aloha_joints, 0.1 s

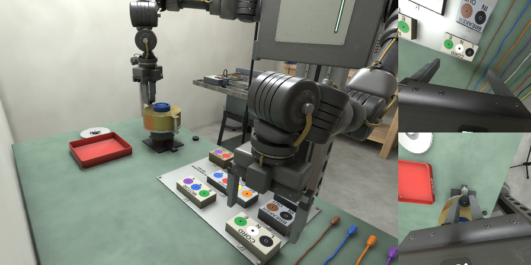R joints 101 61 -118 112 -71 -2 38, 438 -424 1009, 0 0 -100, -98 -21 0, 23. L joints 42 -9 -2 67 -15 -110 21, 640 153 960, 0 0 -100, 0 100 0, 110. Torso joints 862. Base. Camera 956 278 1253, -69 -60 -40, -67 74 3
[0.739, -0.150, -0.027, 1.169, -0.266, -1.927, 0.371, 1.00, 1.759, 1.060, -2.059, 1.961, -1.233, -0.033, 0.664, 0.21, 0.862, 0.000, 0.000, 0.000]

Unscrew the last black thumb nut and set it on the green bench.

[0.739, -0.150, -0.027, 1.168, -0.265, -1.927, 0.371, 1.00, 1.762, 1.060, -2.065, 1.967, -1.231, -0.042, 0.146, 0.00, 0.862, 0.000, 0.000, 0.000]
